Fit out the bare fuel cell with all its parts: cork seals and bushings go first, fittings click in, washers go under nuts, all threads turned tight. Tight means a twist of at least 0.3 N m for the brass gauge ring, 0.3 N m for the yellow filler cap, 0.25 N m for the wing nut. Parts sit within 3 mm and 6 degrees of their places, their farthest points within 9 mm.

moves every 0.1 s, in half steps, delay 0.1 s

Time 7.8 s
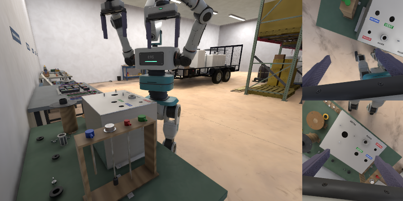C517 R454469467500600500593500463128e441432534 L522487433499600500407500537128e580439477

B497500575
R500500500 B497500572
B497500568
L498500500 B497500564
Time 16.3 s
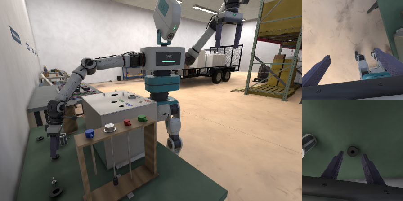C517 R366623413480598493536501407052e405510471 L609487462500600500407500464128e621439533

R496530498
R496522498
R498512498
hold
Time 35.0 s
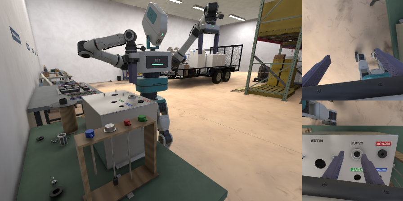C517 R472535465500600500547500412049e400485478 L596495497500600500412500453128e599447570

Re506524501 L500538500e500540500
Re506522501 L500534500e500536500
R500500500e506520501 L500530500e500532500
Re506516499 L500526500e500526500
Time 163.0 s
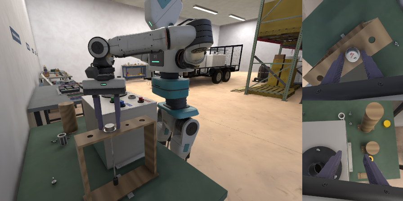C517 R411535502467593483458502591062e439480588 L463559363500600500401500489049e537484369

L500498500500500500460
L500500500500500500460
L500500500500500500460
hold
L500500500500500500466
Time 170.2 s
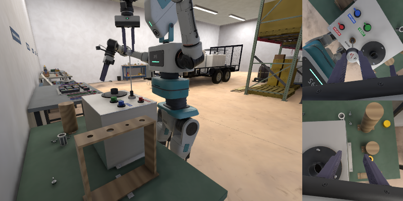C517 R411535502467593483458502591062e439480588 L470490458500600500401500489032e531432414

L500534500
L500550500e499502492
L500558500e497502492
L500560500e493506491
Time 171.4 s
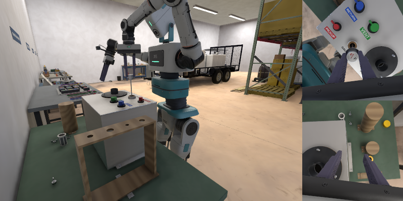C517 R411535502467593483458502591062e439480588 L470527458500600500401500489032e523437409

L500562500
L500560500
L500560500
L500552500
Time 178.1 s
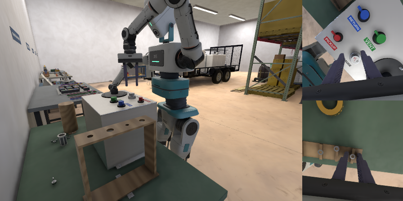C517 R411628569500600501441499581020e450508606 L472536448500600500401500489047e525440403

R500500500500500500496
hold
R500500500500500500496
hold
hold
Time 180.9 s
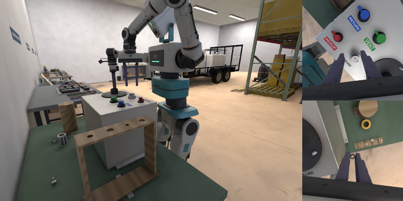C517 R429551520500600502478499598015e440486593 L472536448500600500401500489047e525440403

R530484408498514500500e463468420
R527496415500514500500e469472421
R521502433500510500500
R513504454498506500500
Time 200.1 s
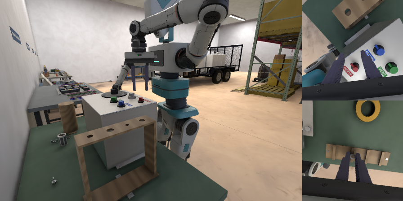C517 R424623551499600500441500581015e448508605 L487536416500600500401500489047e550461375

R494418483500502500500
R491408473500504498500
R488402465500504498500
R485404459502504500500e487474489
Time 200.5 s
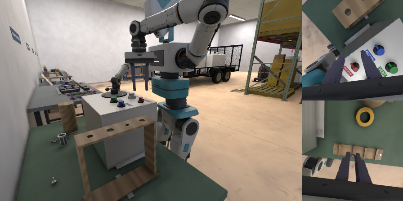C517 R423604546499600500443500582015e451503608 L487536416500600500401500489047e550461375

R485406453502506500500e478472480
R484408449500506498500e477474474
R484410449500506498500e475472471
R482410450500506500500
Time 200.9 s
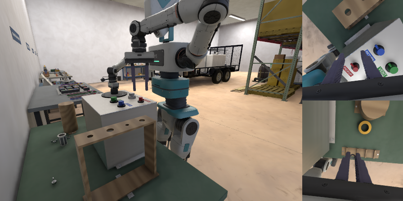C517 R420584536500600500446500584015e446497603 L487536416500600500401500489047e550461375

R484410447500506500500
R486412443500508500500
R485416439500508500500
R487420433500508500500
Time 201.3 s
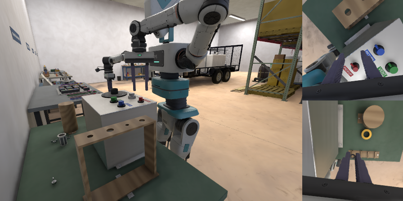C517 R416564524500600500451500587015e440490594 L487536416500600500401500489047e550461375

R494428426500508500500
R499438418502508500500
R504456409500508500500e470466413
R509474400500508500500e476468410
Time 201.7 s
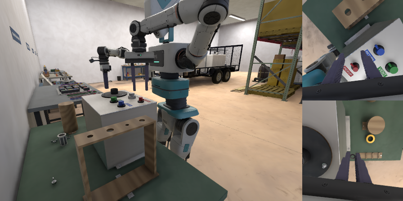C517 R415549507500600501456499590015e433483577 L487536416500600500401500489047e550461375

R517490398500506500500
R521502397498506502500
R523510401498508502500
R522514411498506500500
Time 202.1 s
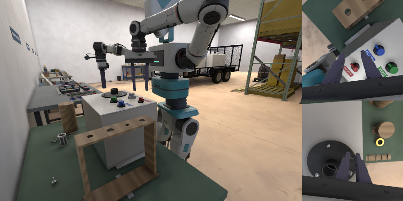C517 R419547485499600501461498592015e430480556 L487536416500600500401500489047e550461375

R519512434498504500500
R511508456
R506504479498502500500
hold
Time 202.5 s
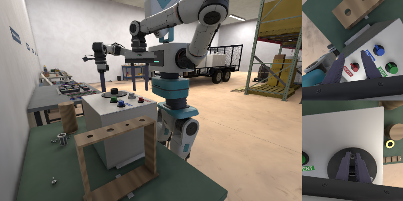C517 R423550472499600501463499593015e430480546 L487536416500600500401500489047e550461375

hold
hold
R500506500
R500514500
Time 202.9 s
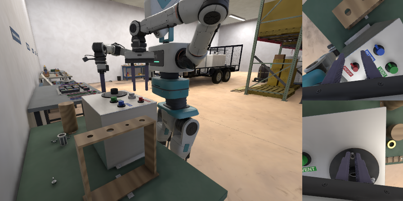C517 R423550472500600500464499593015e429481546 L487536416500600500401500489047e550461375

R500518500
R500518500
R500516500
R500516500
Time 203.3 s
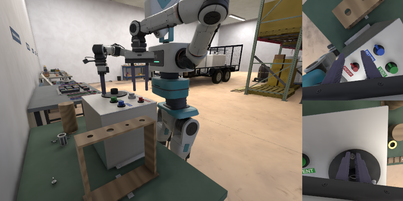C517 R423553472500600501464499593015e429482546 L487536416500600500401500489047e550461375

hold
hold
hold
R500500500
R500500500500500500514
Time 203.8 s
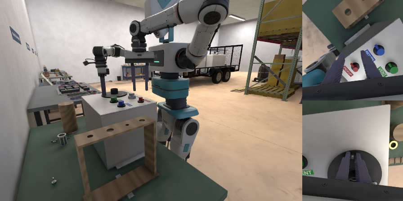C517 R423555472500600501464499593015e429483546 L487536416500600500401500489047e550461375

hold
hold
hold
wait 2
R500484500 L491500489
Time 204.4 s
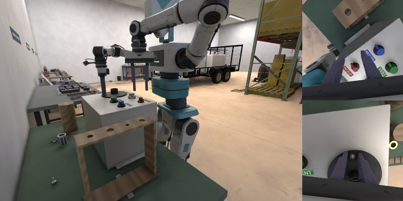C517 R423555472500600501464499593029e429483546 L487536416500600500401500489047e550461375

R496468504500500500540 L481500476
R488452519500500500540 L471500457
R478448541500500500524 L459500442
R467460564 L450500431
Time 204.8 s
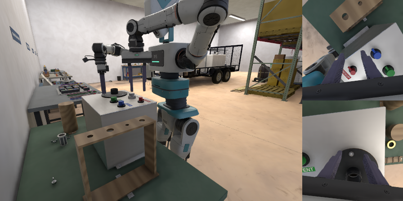C517 R421547475499600501464499593074e430479551 L483536409500600500401500489047e548463374

R459480583 L447502425e480504500
R456498589 L450500429
R456510591 L453500437e474512499
R458522589e512514571 L464500452e477522494
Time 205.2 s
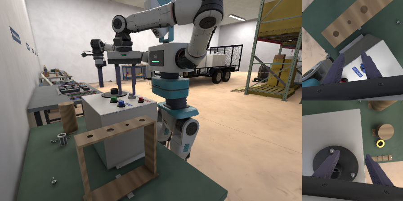C517 R412544492499600500464500593074e431481567 L472536394500600501401500489047e543465374

R459530585e513518565 L476500466
R461542583e515524563 L490500483
R466554578e514530555 L498500496
R473568567e513530545
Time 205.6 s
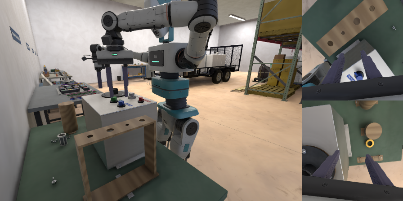C517 R403551511500600500464500593074e434486581 L468536388500600500401500489047e541467374

R480580557
R485586548
R489590544500500500500
R492594537
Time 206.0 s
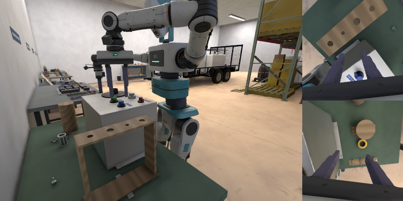C517 R399569523500600500464500593074e436493588 L468536388500600500401500489047e541467374

R494594533
R495596531
R495596529
R495596525e500528498
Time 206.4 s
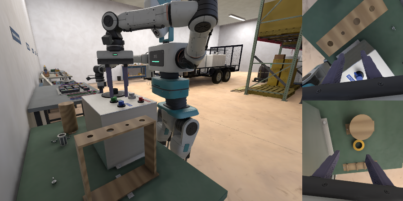C517 R398590530500600501464500593074e437501590 L468536388500600500401500489047e541467374

R494596523e495528489
R494592519
R492584517
R493564511
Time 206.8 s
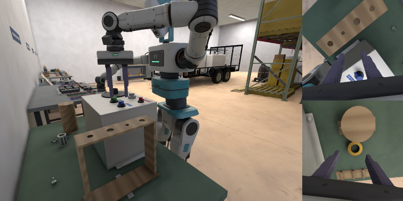C517 R397611535500600501464500593074e436508587 L468536388500600500401500489047e541467374

R495542507
R498520502
hold
R500498500
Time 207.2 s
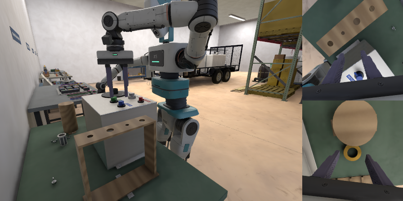C517 R396619536500600500464500593074e435511586 L468536388500600500401500489047e541467374

hold
hold
hold
R500514500
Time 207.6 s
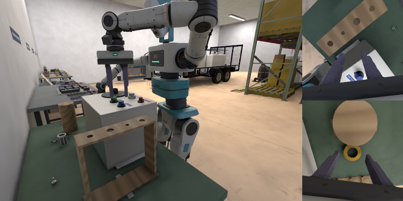C517 R396618536500600500464500593074e436511586 L468536388500600500401500489047e541467374

R500530500
R500536500
R502536500
R500532500
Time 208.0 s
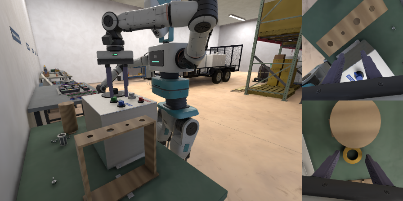C517 R396625536500600500464500593074e435515583 L468536388500600500401500489047e541467374

R500526502
R500514500498500500500
hold
hold
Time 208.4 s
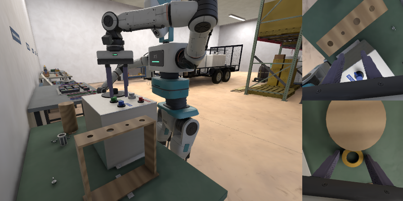C517 R396629536500600500464500593074e435517582 L468536388500600500401500489047e541467374

R500498500500500500460
R500500500500500500460
R500500500500500500460
hold
R500500500500500500460
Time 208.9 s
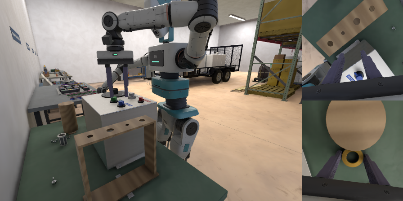C517 R396629536500600500464500593057e435517582 L468536388500600500401500489047e541467374

R500500500500500500490
R500500500500500500490
R500500500500500500490
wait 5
R500482500
R500464500
R504444502500498500500
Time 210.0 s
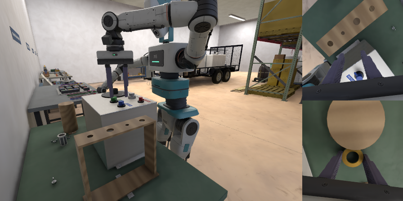C517 R396625536500600500464500593057e435515584 L467536388500600500401500489047e541467374

R510430503500494500500
R518412502500488500500e512452537
R526400499500482498500
R532396494502474498500
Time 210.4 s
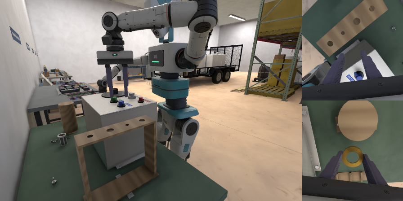C517 R400607537500600499456500590057e438505592 L468536388500600500401500489047e541467374

R531398491502468498500
R529400487500464498500
R529402485500464498500
R528406481500462500500
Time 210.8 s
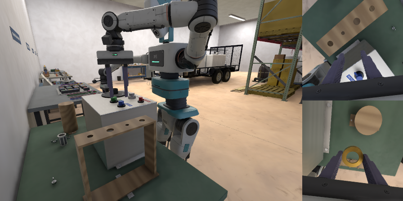C517 R406585534500600500435500576057e442499598 L468536388500600500401500489047e541467374

R528410477500462500500e502470500
R527414475502464498500e500466498
R527416473502464498500
R529418469500462500500
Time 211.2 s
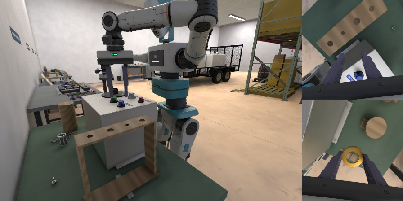C517 R412566529500600500416500554057e442492597 L468536388500600500401500489047e541467374

R532420464500462500500
R536424458500464498500
R539430449500464498500
R544440439500464500500
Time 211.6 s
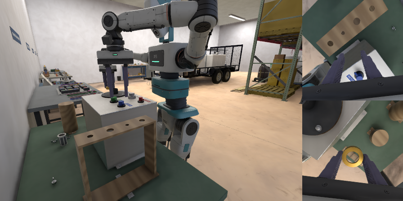C517 R420550520500600500404500529057e439486592 L468536388500600500401500489047e541467374

R551448432500464500500e478464446
R556456427500464498500e479462440
R558462425500462498500
R558468423500462500500
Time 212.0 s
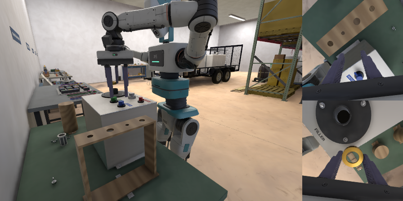C517 R432540505500600501400500501057e435479579 L468536388500600500401500489047e541467374

R558474423498464500500
R556484425498464498500
R556492427500464498500
R555498430500464500500e495482420
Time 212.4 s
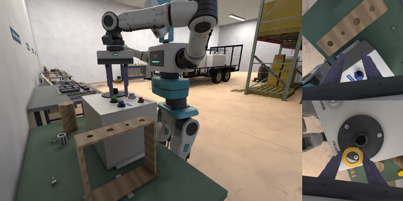C517 R445536488500600501404500473057e432475561 L468536388500600500401500489047e541467374

R555500430498464500500
R555504434498462498500
R553508436500462498500 L500500500
R552514438500464500500
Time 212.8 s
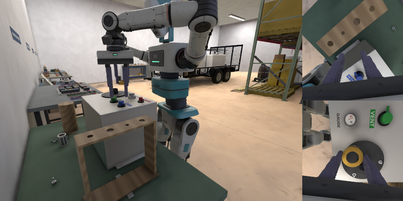C517 R457537474500600501415501447057e432473544 L468536388500600500401500489047e541467374

R552518440498464500500
R548524444498466500500
R545528449498468498500
R534524460500476498500
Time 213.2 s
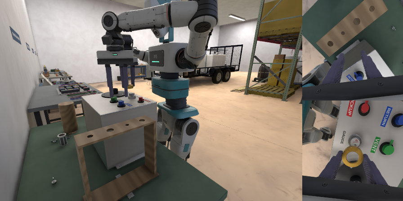C517 R467542461500600501432501427057e434476529 L468536388500600500401500489047e541467374

R521516475500484500500
R509506489498492500500
hold
R500498500
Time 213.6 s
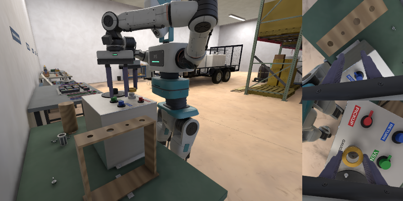C517 R470545458500600500437500422057e435477525 L468536388500600500401500489047e541467374

hold
hold
hold
R500508498
R500516498
